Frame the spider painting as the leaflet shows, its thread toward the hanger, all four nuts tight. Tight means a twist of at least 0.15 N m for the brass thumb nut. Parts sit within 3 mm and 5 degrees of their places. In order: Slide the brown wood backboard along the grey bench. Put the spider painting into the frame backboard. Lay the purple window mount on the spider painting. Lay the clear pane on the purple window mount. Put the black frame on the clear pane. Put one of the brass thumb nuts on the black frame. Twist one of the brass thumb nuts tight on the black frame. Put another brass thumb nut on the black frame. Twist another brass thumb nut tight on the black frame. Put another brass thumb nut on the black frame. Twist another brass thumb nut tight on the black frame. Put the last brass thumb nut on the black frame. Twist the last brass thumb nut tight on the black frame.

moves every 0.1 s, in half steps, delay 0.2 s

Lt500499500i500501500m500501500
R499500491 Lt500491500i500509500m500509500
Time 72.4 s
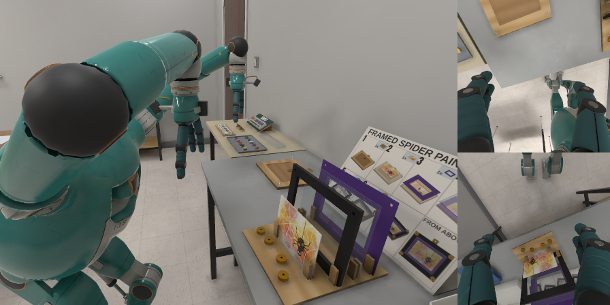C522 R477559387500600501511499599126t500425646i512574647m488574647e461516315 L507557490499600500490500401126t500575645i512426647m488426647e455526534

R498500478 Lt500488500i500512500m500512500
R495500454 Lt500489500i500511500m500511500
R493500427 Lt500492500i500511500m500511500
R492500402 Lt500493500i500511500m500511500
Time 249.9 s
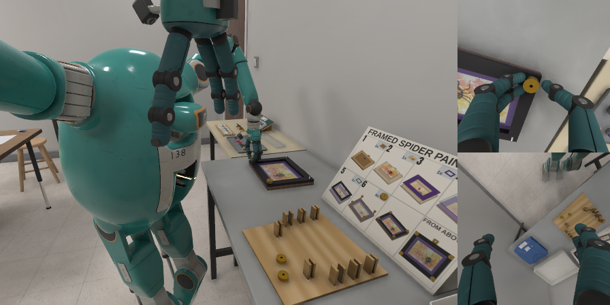C522 R491519326500600500542499591126t500425646i512574647m488574647e432496297 L527617528500600500454499589021t500518644i512480646m488480646e499494551

L500498500500504500500t500493498m500507498
L501498502500526500500
L501498502500554500500i500507498
L500498500500580500500t500492497
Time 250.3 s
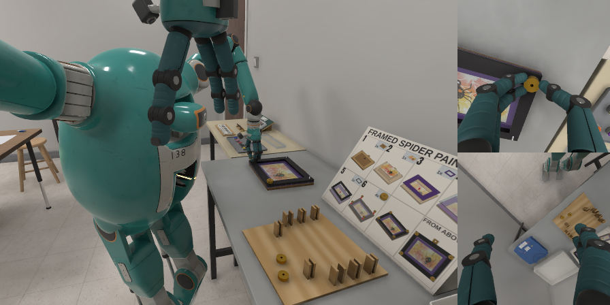C522 R491519326500600500542499591126t500425646i512574647m488574647e432496297 L527616528500600501457499590017t500517644i512482646m488482646e499494551

L500500500500598500500i500508498m500507498
L500500500499606498500
L502498499501608497500
L500498500501608497500
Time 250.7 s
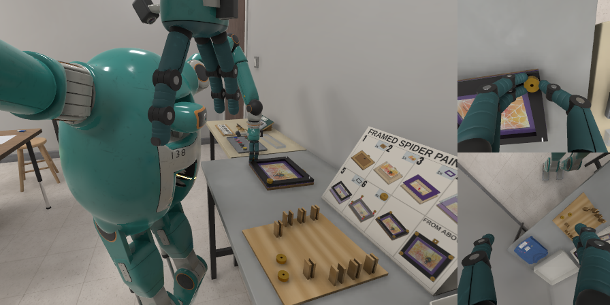C522 R491519326500600500542499591126t500425646i512574647m488574647e432496297 L527616528499600501518499598017t500517644i512482646m488482646e499494551

L502500499500610500500
L502498499500608500500
L501498497501610497500
L501498497501608497500
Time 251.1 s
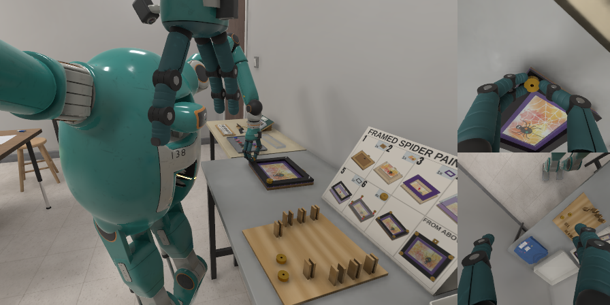C522 R491519326500600500542499591126t500425646i512574647m488574647e432496297 L527616528500600501583500555017t500517644i512483646m488482646e500494551

L501498497499608498500
L499500498499608498500
L499500498499610498500
L499498498502608499500
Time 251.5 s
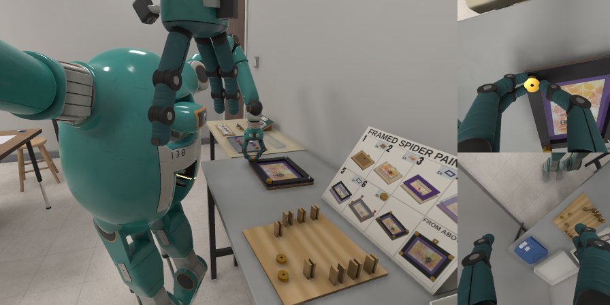C522 R491519326500600500542500591126t500425646i512574647m488574647e432496297 L528616527501600500598499479017t500517644i512483646m488483646e500493551

L499498498502608499500
L499498498499608498500
L499498498499610498500
L500498500499610498500
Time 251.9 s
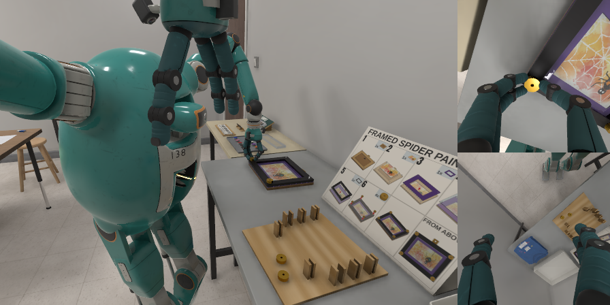C522 R491519326500600500542499591126t500425646i512574647m488574647e432496297 L527616527501600500552500415017t500517644i512483646m488483646e500493551

L499500498499608498500
L499498498499608498500
L499498498501608497500e495502503
L500500500501608497500
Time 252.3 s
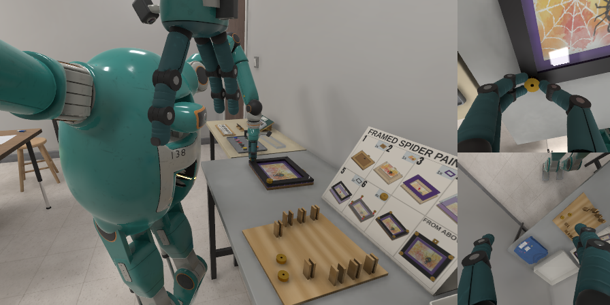C522 R491519326500600500542499591126t500425646i512574647m488574647e432496297 L527616527500600499474499403017t500517644i512483646m488483646e500493550

L500498500500610500500
L498498501500608500500
L498500501500608500500
L498498501499610498500
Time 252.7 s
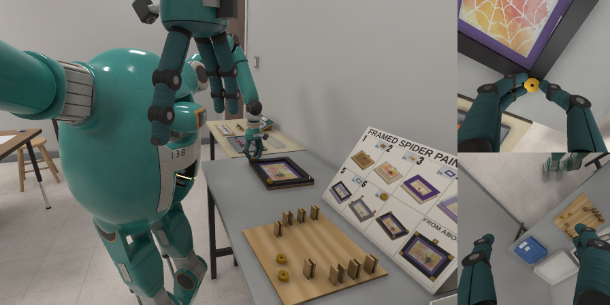C522 R491519326500600500542499591126t500425646i512574647m488574647e432496297 L527616527499600499413499451017t500517644i512483646m488483646e500493551

L498498501499608498500
L500498500501610497500
L500498500502602499500
L500498500500564500500
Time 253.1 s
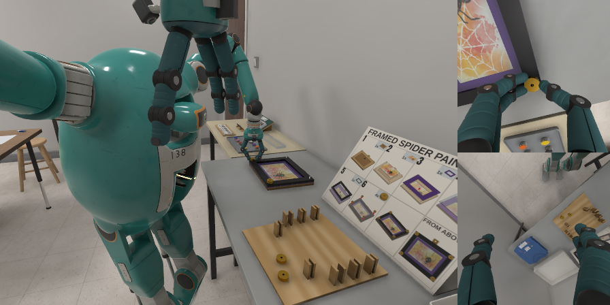C522 R491519326500600500542500591126t500425646i512574647m488574647e432496297 L527616527499600500404499529017t500517644i512483646m488483646e500493551

hold
L500498500500504500500
hold
Lt500494498i500505498m500505499
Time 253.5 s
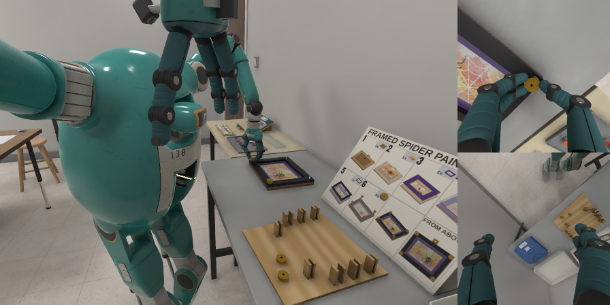C522 R491519326500600500542500591126t500425646i512574647m488574647e432496297 L527616527499600500423499563017t500517644i512483646m488483646e500493551

L500498500500498500500t500498499i500502499m500502499
Lt500501500i500499500m500499500
L500498500500496500500t500502500i500498500m500498500
L500498500500492500500t500503500i500497500m500497500
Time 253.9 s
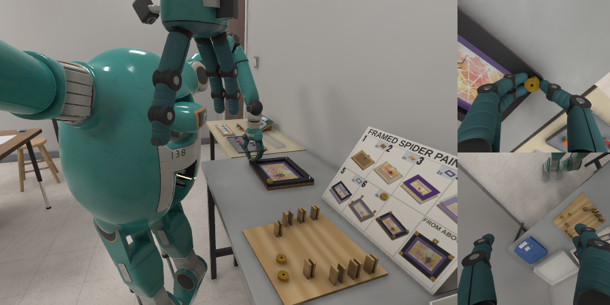C522 R491519326500600500542499591126t500425646i512574647m488574647e432496297 L527616527499600500422499563019t500518645i512482646m488482646e500493551

L499496498500474500500
L499496498500450500500i500497500
L500496500501420502500t500502500m500499500
L500496500501398502500m500499500
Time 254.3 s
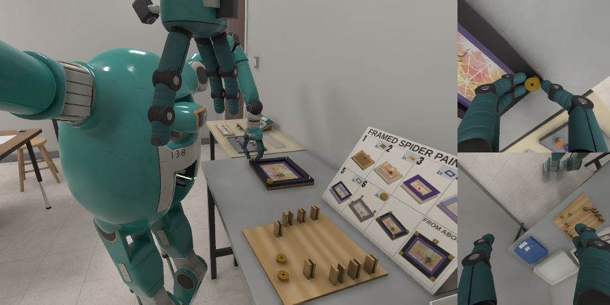C522 R491519326500600500542499591126t500425646i512574647m488574647e432496297 L527616527499600500411499546025t500521645i512479647m488479646e500492550

L499498498501388502500t500502501m500499500
L499500498501384502500
L499500498501382502500m500499500
L502500499501384502500t500501500
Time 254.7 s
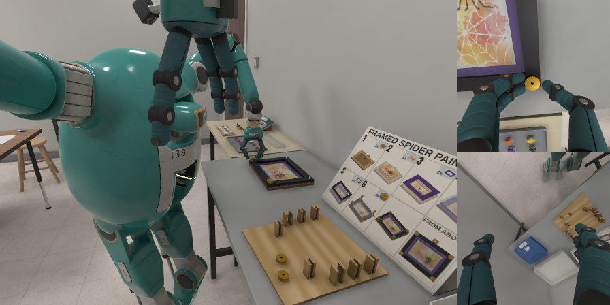C522 R491519326500600500542499591126t500425646i512574647m488574647e432496297 L527615527499600500405499468028t500523645i512478647m488478646e500492550

L502500499501384502500
L502500499501384502500
L502500499501384502500e494504506
L503500501501384502500
